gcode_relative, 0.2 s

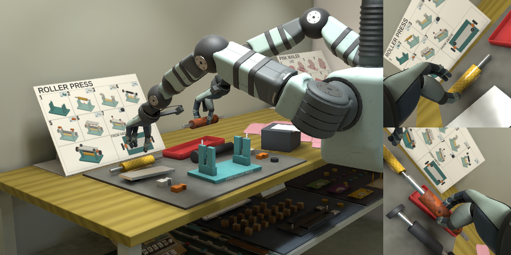R 656 -93 135, 6 1 -100, 100 1 6, 24, tips 12 20 105, 21 57 105, 5 57 105, -8 36 47. L 712 146 85, 8 0 -100, -100 4 -8, 40, tips 13 -13 105, 20 -66 105, 5 -66 105, -8 -34 56. Base. Camera -460 1219 493, 65 -73 -22, -75 -66 -2

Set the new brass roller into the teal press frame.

T1 G91 G1 X36.9 Y-21.6 Z-17.1 A0.1 B-0.7 C1.8 S9.3
T2 G91 G1 X17.3 Y-9.1 Z-3.8 A-0.1 B-0.4 C0.0 S41.9
